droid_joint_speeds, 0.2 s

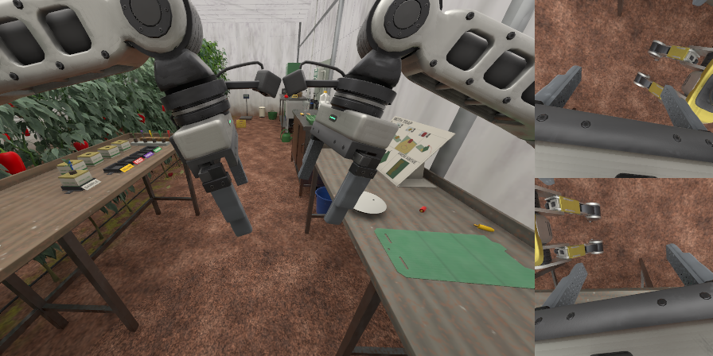R joints 104 31 -70 101 116 -100 -23, 373 -58 308, -5 26 -96, 98 20 0, 110. L joints 120 37 -85 112 121 -86 1, 348 59 306, 5 -27 -96, -98 -20 0, 110. Torso joints 409. Base. Camera 131 6 459, 87 5 -48, 6 -100 0

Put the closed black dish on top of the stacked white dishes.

[0.00, 0.00, 0.00, -0.01, 0.00, 0.00, -0.01, 0.00, 0.00, -0.01, 0.00, -0.01, 0.00, 0.00, 0.00, 0.00, 0.000, -0.014, -0.005, 0.11]
